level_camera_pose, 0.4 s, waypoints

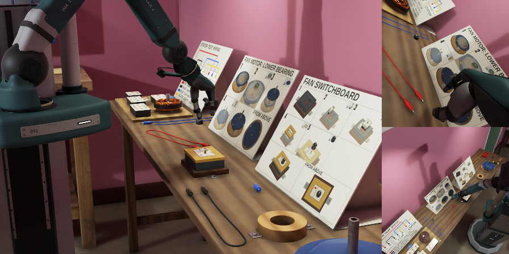R 38 386 1666, 10 99 -10, 71 0 71, 27, tips 15 18 124, 15 76 125, 6 44 74. Base. Camera 509, -1 25 97, 100 3 0
R509597667510599490571500571027t500500500i500500500m500500500 B500500500

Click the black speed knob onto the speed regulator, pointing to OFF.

B504500592
